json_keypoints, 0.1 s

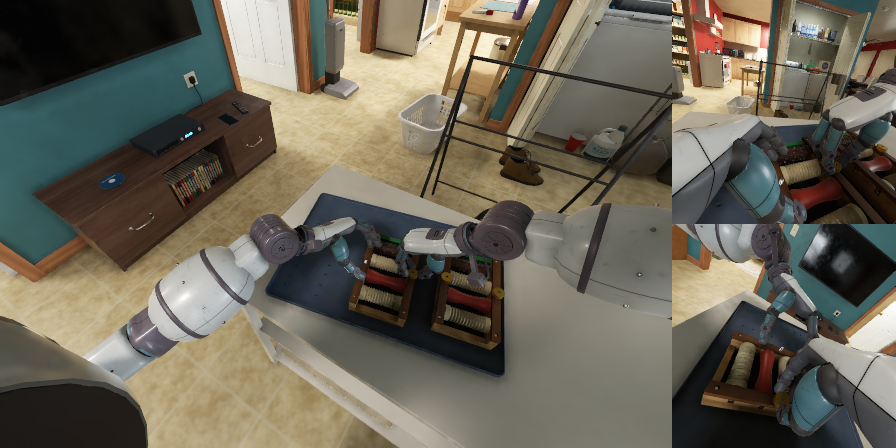R 591 -17 854, 0 -1 -100, 28 96 -1, 11, tips 16 42 152, 34 76 155, 8 71 152. L 584 107 857, 2 -67 -74, -99 7 -9, 79, tips 26 -10 154, 34 -109 155, 10 -109 154. Camera 170 27 1472, 61 23 -76, 36 -93 0
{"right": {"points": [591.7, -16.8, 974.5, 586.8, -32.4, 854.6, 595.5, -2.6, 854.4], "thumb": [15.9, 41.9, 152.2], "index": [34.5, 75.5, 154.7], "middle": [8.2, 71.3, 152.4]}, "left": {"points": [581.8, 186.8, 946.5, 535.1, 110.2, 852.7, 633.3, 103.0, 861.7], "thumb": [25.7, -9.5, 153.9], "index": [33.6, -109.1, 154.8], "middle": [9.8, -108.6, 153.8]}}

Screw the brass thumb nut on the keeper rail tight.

{"right": {"points": [591.4, -15.8, 974.5, 587.4, -25.9, 854.6, 594.1, -7.1, 854.4], "thumb": [32.9, 67.9, 142.2], "index": [30.5, 58.5, 147.7], "middle": [8.5, 63.7, 148.6]}, "left": {"points": [581.2, 186.2, 942.4, 533.3, 109.9, 848.2, 634.5, 102.6, 857.7], "thumb": [21.5, -7.3, 153.5], "index": [33.5, -108.7, 154.8], "middle": [8.9, -108.9, 154.3]}}
